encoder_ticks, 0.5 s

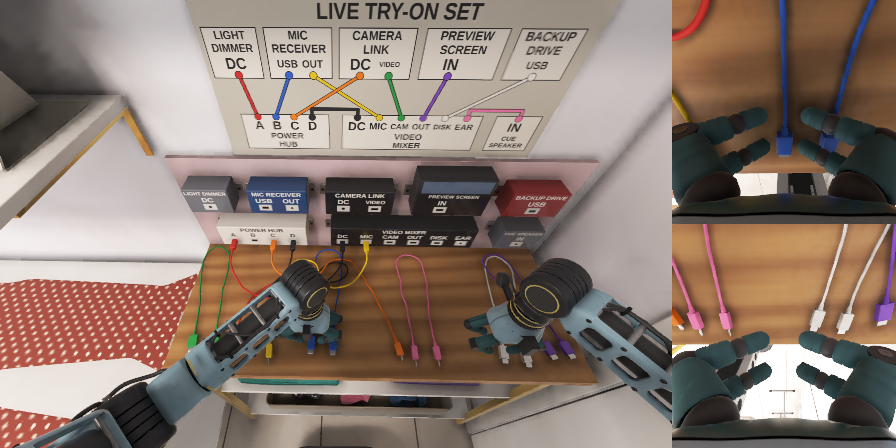R joints -10 57 -10 124 52 -92 124, 335 -315 77, -1 0 -100, -1 -100 0, 24, tips 19 -20 109, 19 21 109, -19 20 109, -19 -21 109. L joints 18 12 -48 94 22 -98 135, 382 54 -2, -2 0 -100, -5 -100 0, 28, tips 19 22 109, 19 -22 109, -19 -22 109, -19 22 109. Torso joints 833. Base. Head 0 49. Camera 131 -1 671, 66 0 -75, 0 -100 0
1931,2700,1930,3461,2638,996,3462,24,19,-20,109,19,21,109,-19,20,109,-19,-21,109,2253,2187,1505,3115,2302,935,3584,28,19,22,109,19,-22,109,-19,-22,109,-19,22,109,833,0,0,2048,2049,2601

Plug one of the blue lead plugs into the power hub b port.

1934,2699,1929,3459,2638,995,3461,25,19,-20,109,19,21,109,-19,20,109,-19,-21,109,2251,2185,1504,3100,2298,951,3580,26,19,20,109,19,-19,109,-19,-19,109,-19,19,109,833,0,0,2048,2049,2601
